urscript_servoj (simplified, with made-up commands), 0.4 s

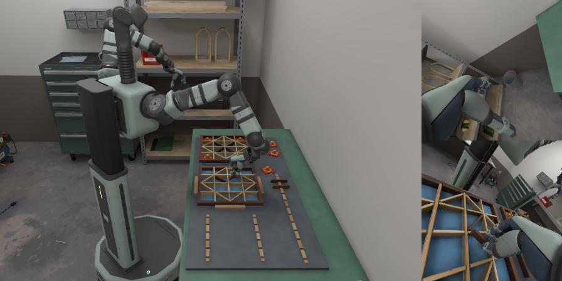R joints 134 44 -54 94 -53 -57 -121, 250 -470 61, -9 4 -100, -1 100 4, 2, tips 13 31 104, 20 46 106, 5 46 105, -8 35 48. L joints 161 24 27 123 35 -4 -6, 483 183 253, 0 0 -100, -100 0 0, 81, tips 13 10 103, 18 -89 104, 3 -89 105, -11 -90 102. Torso joints 708. Base. Camera -611 -1163 834, 62 61 -48, 70 -71 1
right: servoj([2.3377, 0.7736, -0.9394, 1.6470, -0.9178, -0.9955, -2.1094])
right: rq_move(248)
right: set_thumb([0.013, 0.031, 0.104])
right: set_index([0.020, 0.046, 0.106])
right: set_middle([0.005, 0.046, 0.105])
right: set_ring([-0.008, 0.035, 0.048])
left: servoj([2.8126, 0.4128, 0.4719, 2.1553, 0.6176, -0.0779, -0.1060])
left: rq_move(0)
left: set_thumb([0.013, 0.010, 0.103])
left: set_index([0.018, -0.089, 0.104])
left: set_middle([0.003, -0.089, 0.105])
left: set_ring([-0.011, -0.090, 0.102])
set_torso([0.708])
set_base([0.000, 0.000, 0.0000])

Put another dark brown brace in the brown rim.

right: servoj([2.3376, 0.7850, -0.9355, 1.6411, -0.9126, -0.9971, -2.0942])
right: rq_move(255)
right: set_thumb([0.014, 0.039, 0.102])
right: set_index([0.019, 0.042, 0.104])
right: set_middle([0.006, 0.043, 0.104])
